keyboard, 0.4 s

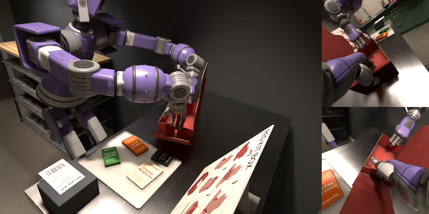R 64 486 650, -14 95 -27, 33 31 89, 0, tips 64 95 80, 23 81 105, 4 84 111, -13 79 106. L 142 504 893, -1 100 -5, 29 5 96, 5, tips 15 -39 124, 23 -60 124, 6 -60 124, -11 -41 63. Base. Camera 558, 3 50 86, 100 -5 0

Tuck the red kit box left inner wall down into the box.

R> index 0 -1 1 ring 1 -1 -1 L> f20 x5 thumb -1 -1 0 ring 0 -3 -5
